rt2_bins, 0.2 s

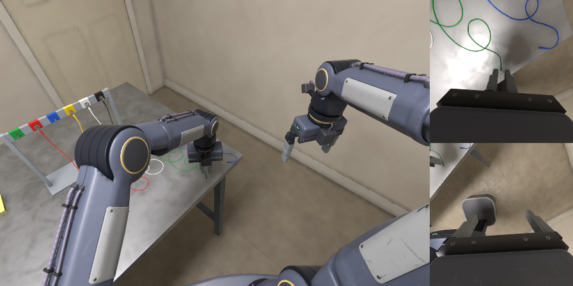R 366 -358 1069, 0 0 -100, 0 -100 0, 110. L 522 -117 868, 0 0 -100, -17 -99 0, 14. Camera 49 -22 1541, 65 -17 -74, -26 -97 0

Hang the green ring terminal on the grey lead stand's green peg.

0 128 128 128 128 128 128 0 127 129 114 128 128 153 222
